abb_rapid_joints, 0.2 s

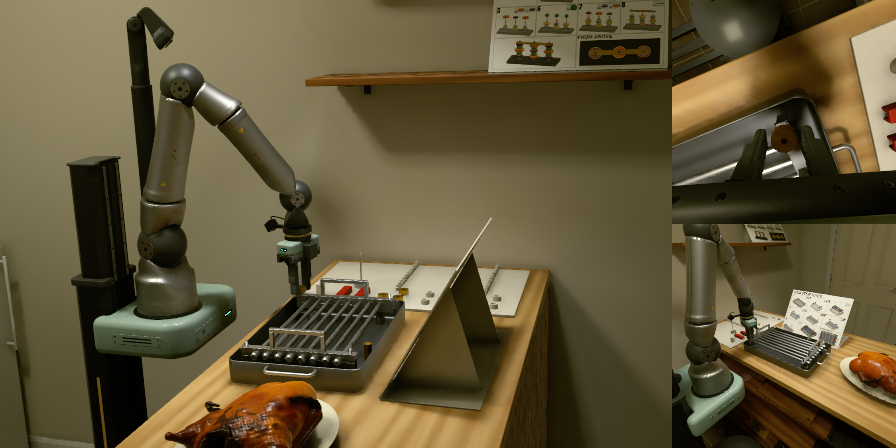R joints 16 9 37 138 -9 36 -135, 344 106 84, 0 0 -100, 28 96 0, 35. Torso joints 496. Base. Camera 1052 -1711 690, -31 92 -23, 95 31 -4
MoveAbsJ [16.1,8.5,37.3,137.8,-9.0,35.6,-135.3], vmax, fine, tool0;
g_MoveTo 35.3;
Set_torso [496.4];
Set_base [0.0,0.0,0.0];

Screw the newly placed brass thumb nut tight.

MoveAbsJ [16.1,8.5,37.2,138.1,-9.0,35.0,-135.0], vmax, fine, tool0;
g_MoveTo 2.6;
